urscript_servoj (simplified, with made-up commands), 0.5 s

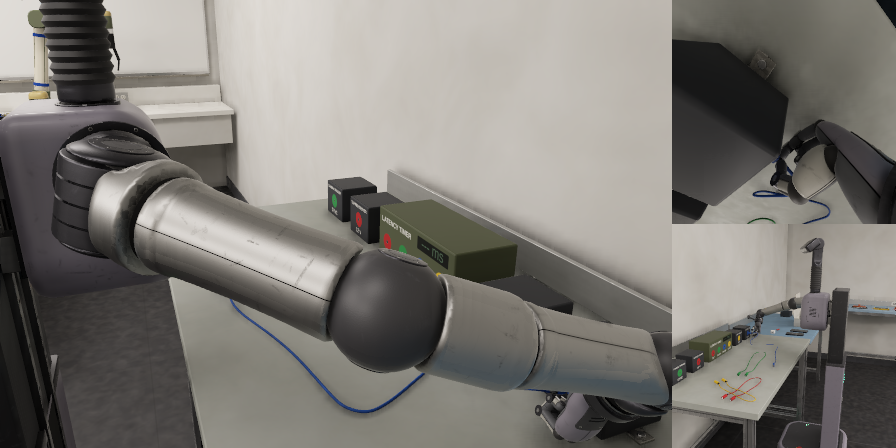R joints 76 53 81 53 139 76 -90, 541 -250 862, 14 97 -21, -21 -17 -96, 0, tips 11 31 90, 16 44 92, 5 37 53, -9 36 47. Torso joints 773. Base. Camera 88 -693 1292, 33 88 -33, 93 -36 -1
servoj([1.3243, 0.9297, 1.4220, 0.9172, 2.4241, 1.3315, -1.5722])
rq_move(255)
set_thumb([0.011, 0.031, 0.090])
set_index([0.016, 0.044, 0.092])
set_middle([0.005, 0.037, 0.053])
set_ring([-0.009, 0.036, 0.047])
set_torso([0.773])
set_base([0.000, 0.000, 0.0000])

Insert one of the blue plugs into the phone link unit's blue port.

servoj([1.3262, 0.9539, 1.4232, 0.9570, 2.4228, 1.3091, -1.5642])
rq_move(253)
set_thumb([0.016, 0.041, 0.085])
set_index([0.018, 0.033, 0.086])
set_ring([-0.009, 0.035, 0.047])
set_base([0.000, 0.000, 0.0003])
